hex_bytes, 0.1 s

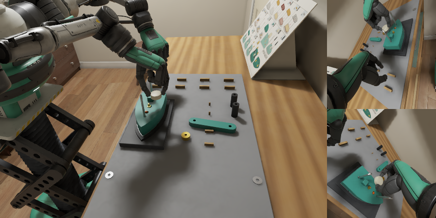R -51 327 522, 2 98 -19, 100 -1 4, 16, tips 15 25 124, 15 67 125, 7 45 63, -10 42 56, -22 42 51. L -63 352 714, 0 100 0, -54 0 84, 13, tips 15 -28 125, 15 -66 126, 7 -44 73, -9 -40 66, -21 -39 59. Base. Camera 442, -5 60 80, 100 9 0

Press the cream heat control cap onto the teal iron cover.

80A7B4836810801859FF7800800800800800800800800800800800800800800800800800800800800800DEF800800800800800800800800800800800800800800800800800800
